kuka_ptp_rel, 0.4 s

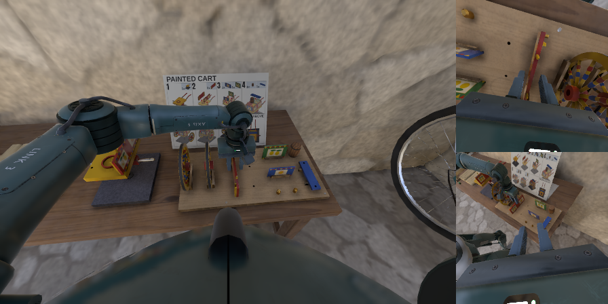R joints -6 62 58 118 -67 103 -24, 323 -390 373, 50 59 -64, 77 -64 1, 23. L joints 80 7 -97 78 -98 80 -102, 467 -24 73, 0 0 -100, -10 99 0, 30. Torso joints 412. Base. Head 0 48. Camera 108 0 543, 67 0 -74, 0 -100 0

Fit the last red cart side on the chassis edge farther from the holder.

L: PTP_REL {A1 -2.15, A2 -0.70, A3 -1.46, A4 -2.30, A5 -1.80, A6 -2.44, A7 -0.84}
